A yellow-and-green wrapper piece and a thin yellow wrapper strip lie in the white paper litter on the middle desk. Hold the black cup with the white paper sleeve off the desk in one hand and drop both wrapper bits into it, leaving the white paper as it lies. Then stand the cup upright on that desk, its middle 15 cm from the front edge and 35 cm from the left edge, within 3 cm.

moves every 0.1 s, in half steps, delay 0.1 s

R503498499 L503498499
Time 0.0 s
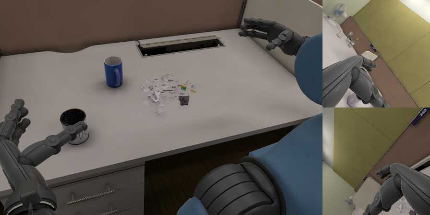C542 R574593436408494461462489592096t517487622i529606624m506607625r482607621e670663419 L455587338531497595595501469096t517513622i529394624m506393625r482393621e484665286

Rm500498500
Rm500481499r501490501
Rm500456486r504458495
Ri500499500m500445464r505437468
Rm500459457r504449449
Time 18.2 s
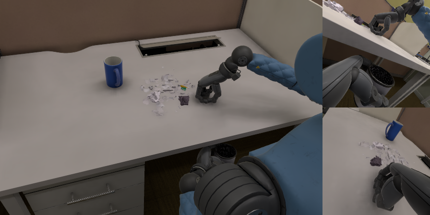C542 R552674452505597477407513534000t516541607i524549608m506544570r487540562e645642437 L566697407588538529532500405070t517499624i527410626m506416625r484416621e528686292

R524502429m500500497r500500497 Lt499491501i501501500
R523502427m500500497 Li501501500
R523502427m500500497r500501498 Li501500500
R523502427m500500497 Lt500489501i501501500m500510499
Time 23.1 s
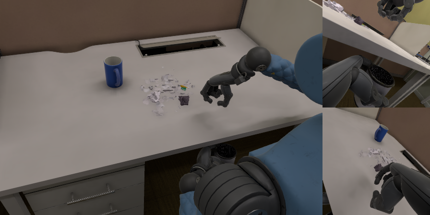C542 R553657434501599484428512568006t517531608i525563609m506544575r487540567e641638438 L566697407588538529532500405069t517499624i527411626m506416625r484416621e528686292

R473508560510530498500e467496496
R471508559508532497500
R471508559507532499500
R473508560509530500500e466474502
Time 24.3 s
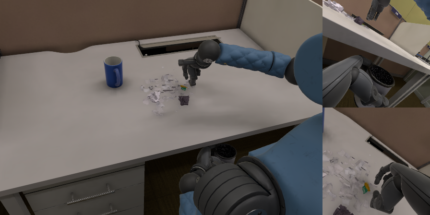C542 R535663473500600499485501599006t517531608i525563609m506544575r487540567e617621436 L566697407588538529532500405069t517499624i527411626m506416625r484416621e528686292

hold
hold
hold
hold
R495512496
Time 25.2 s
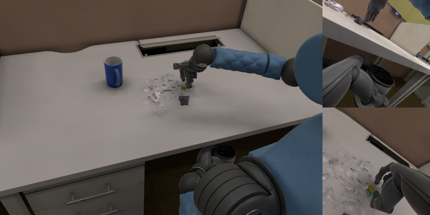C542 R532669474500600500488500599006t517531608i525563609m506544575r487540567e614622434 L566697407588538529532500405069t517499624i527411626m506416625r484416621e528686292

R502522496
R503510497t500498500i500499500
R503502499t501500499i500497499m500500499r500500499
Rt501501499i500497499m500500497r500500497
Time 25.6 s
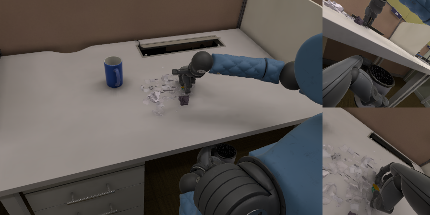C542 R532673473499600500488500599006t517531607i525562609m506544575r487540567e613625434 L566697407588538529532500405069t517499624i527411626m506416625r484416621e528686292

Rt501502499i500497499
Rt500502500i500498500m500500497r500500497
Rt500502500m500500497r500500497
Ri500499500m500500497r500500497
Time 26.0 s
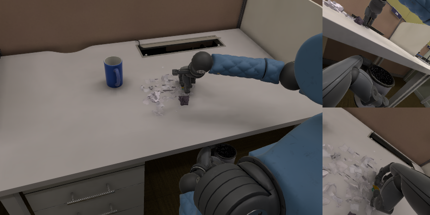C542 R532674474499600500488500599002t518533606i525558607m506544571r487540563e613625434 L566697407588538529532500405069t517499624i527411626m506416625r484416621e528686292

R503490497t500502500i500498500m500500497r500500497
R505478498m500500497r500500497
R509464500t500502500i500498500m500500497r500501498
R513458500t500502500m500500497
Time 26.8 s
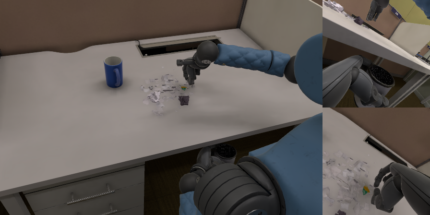C542 R535664474499600500488500599000t518537607i525554608m506543570r487540563e617620436 L566697407588538529532500405069t517499624i527411626m506416625r484416621e528686292

Rt500504500i500497500
Rt500501499i500499499
Rt501503498i500496498m500500498r500500498
Rt501502499i500497499m500500497r500500497
R499500497500504500500t500500499i500500499r500500498
R498504495500510500500t500495500i501506500m500500501r500500501
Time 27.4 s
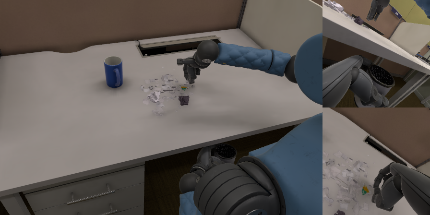C542 R535663474499600500488500599000t517540607i524551609m506544573r487540565e617620436 L566697407588538529532500405069t517499624i527411626m506416625r484416621e528686292

R496510494500516500500t500492501i501510500r500500503
R495512496500520500500t500493501i501509501m500500502
R494512495500522500500r500500501
R494514493501520498500t500498500m500500501
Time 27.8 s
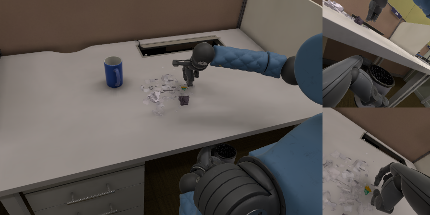C542 R534666473500600499499501600002t517533608i525560609m506544574r487540567e613621434 L566697407588538529532500405069t517499624i527411626m506416625r484416621e528686292

R496520494501516498500e474496486
R498526495502512501500e482492492
R499524497e490496493
R501520498e494500495
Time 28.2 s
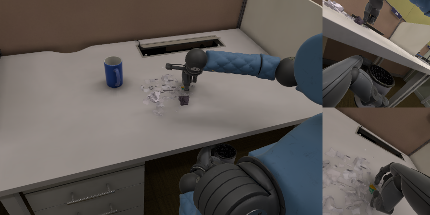C542 R533671472500600500512500599005t517531608i525561609m506544575r487540567e608620432 L566697407588538529532500405069t517499624i527411626m506416625r484416621e528686292

R503510499
R503502499
hold
Rt500505500i500495500
hold
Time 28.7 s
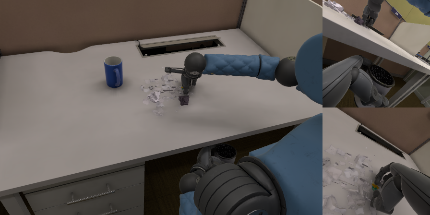C542 R532673472500600500512500599005t517531607i525561609m506544575r487540567e607620431 L566697407588538529532500405069t517499624i527411626m506416625r484416621e528686292

Ri500495500
Rt500502500i500496500
Rt500502501i500496501
Rt500502501i500496501
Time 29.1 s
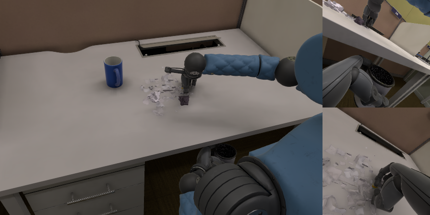C542 R532674472500600500512500599000t518536607i525555608m506544575r487540567e607620431 L566697407588538529532500405069t517499624i527411626m506416625r484416621e528686292

Rt500503501i500496501
Rt500503500i500496499
Rt500504500i500496499
hold
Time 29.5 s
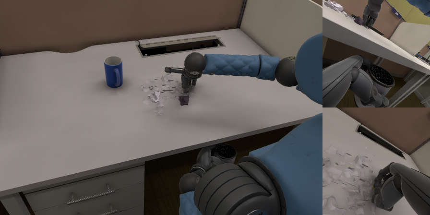C542 R532673472500600500512500599000t518539607i524550609m506544575r487540567e607620431 L566697407588538529532500405069t517499624i527411626m506416625r484416621e528686292

Rt500504500
hold
Rt500504500
hold
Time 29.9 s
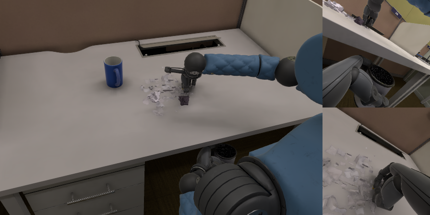C542 R532673472499600500512500599000t517540608i524550609m506544575r487540567e607620431 L566697407588538529532500405069t517499624i527411626m506416625r484416621e528686292

Rt501505500
hold
Ri500499499
Rt501502499i500497498
Rt501504498i499495497m500500498r500500498
Rt501504497m500500497r500500497
Rr500500497
R504496500m500500497r500500497
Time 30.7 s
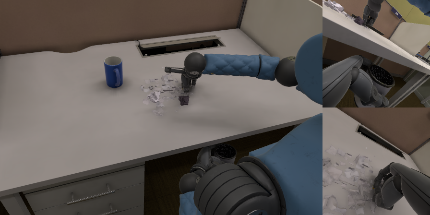C542 R532673472500600500512500599000t516542608i524550609m506544573r487540565e607620431 L566697407588538529532500405069t517499624i527411626m506416625r484416621e528686292

R503490497m500500497r500500497
R503482497m500500497r500500497
R503478499t502504498m500500497r500500497
R503478499m500500497r500501498
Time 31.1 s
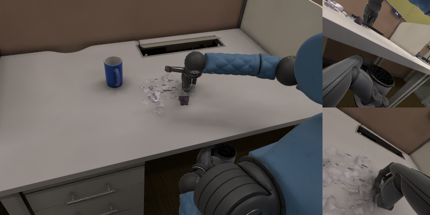C542 R532672472500600500512500599000t516541607i524550609m506544570r487540561e607619432 L566697407588538529532500405069t517499624i527411626m506416625r484416621e528686292

R503478497m500500497r500501498
R508474497t502503498i500497498r500501499
R514472498m500500501r500500501
R517472497t501502499i500498499
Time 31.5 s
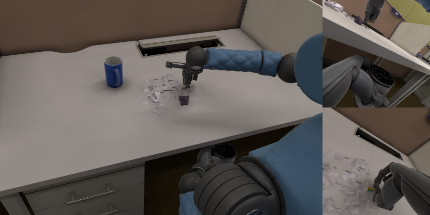C542 R533667472500600500512500599000t516541608i524550609m506544566r487541559e608616433 L566697407588538529532500405069t517499624i527411626m506416625r484416621e528686292

R512478497m500500502r500500502
R505488498i500499499
Rm500500501r500500501
hold
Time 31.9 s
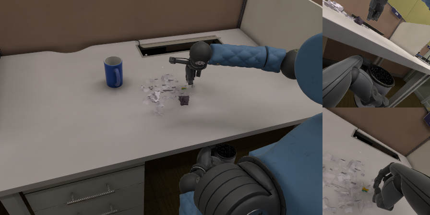C542 R535663472500600500512500599000t516541608i524550609m506544568r487541561e611614434 L566697407588538529532500405069t517499624i527411626m506416625r484416621e528686292

R503498497
Rt501502499
hold
hold
R503496497497496503500t501501499i500499499
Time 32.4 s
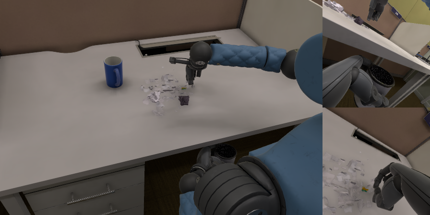C542 R535663472500600500512500599000t516541608i524551609m506544569r487541561e611614434 L566697407588538529532500405069t517499624i527411626m506416625r484416621e528686292

R506492496493492506500t500494506i501508508m500500502r500500501
R509490495489488510500t498470517i503532518m500500504r500499504
R510490493485484513500t499450514i504550514m500500505r500499505
R512490492484480517500t501458507i504544503m500500504
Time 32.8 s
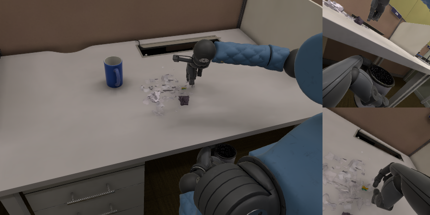C542 R536662471496600495507505600005t516532616i525562620m506544570r487541562e615615436 L566697407588538529532500405069t517499624i527411626m506416625r484416621e528686292

R513488491481478518500t502474498m500500503r500500502
R515488491481478518500t502489497i501508498
R513490491481476518500
R512492492481476518500
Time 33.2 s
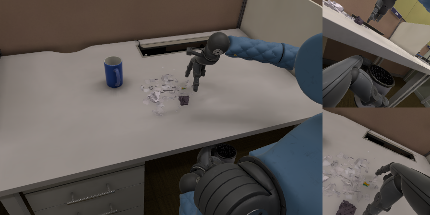C542 R538661469485597480489519598070t516489622i529606623m506544575r487540566e626617440 L566697407588538529532500405069t517499624i527411626m506416625r484416621e528686292

R512494492481478518500t500499500
R512496492481478518500i500499500
R511498490480478519500t500501500
R511500490480478519500
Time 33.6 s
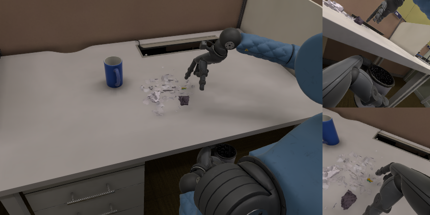C542 R540660467478590463469529590072t517486621i529605624m506544575r487540566e635620442 L566697407588538529532500405069t517499624i527411626m506416625r484416621e528686292

R512502492481478518500
R511502494484478517500
R508502493484482515500
R505500494489486510500
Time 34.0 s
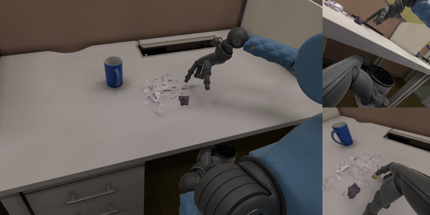C542 R543660465474580446449536578071t517487621i529605623m506544575r487540566e640626442 L566697407588538529532500405069t517499624i527411626m506416625r484416621e528686292

R504500495492490507500
hold
R502498496
hold
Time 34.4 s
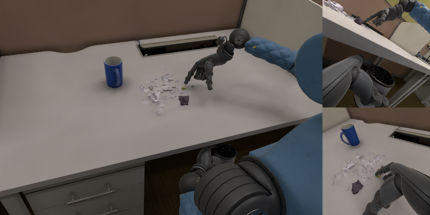C542 R543660464473575439441538572071t517487621i529605623m506544575r487540566e641628441 L566697407588538529532500405069t517499624i527411626m506416625r484416621e528686292

hold
hold
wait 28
R497508497
R494518495
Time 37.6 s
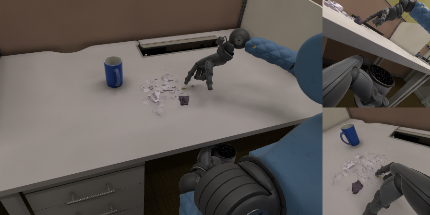C542 R543660464473575439442538572071t517487621i529605623m506544575r487540566e641628441 L566697407588538529532500405069t517499624i527411626m506416625r484416621e528686292

R495520496
R499516497
R499512497
R499510497
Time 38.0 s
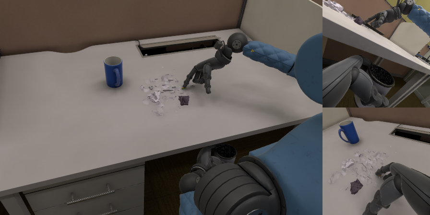C542 R542665464473575439442538572071t517487621i529605623m506544575r487540566e640630440 L566697407588538529532500405069t517499624i527411626m506416625r484416621e528686292

R501506498
R503502497
R505502489
R511502481
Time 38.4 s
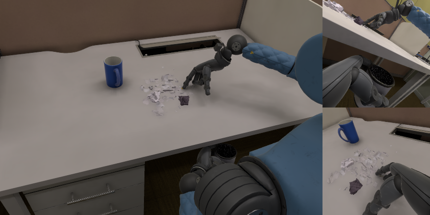C542 R542666464473575440441537572071t517487621i529605623m506544575r487540566e640631440 L566697407588538529532500405069t517499624i527411626m506416625r484416621e528686292

R516502479499498497500
R521500483
R529500494i500498501
R539502502
